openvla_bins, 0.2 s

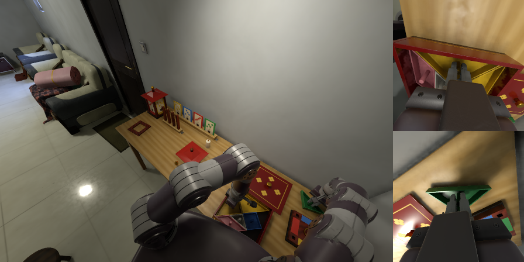R 666 412 791, 1 70 71, 51 61 -61, 11. L 198 411 780, 0 70 71, 65 -54 53, 11. Base. Camera 894, 0 -70 -71

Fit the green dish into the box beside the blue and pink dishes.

128 128 128 128 128 128 0 128 128 129 128 128 128 0 128 128 128
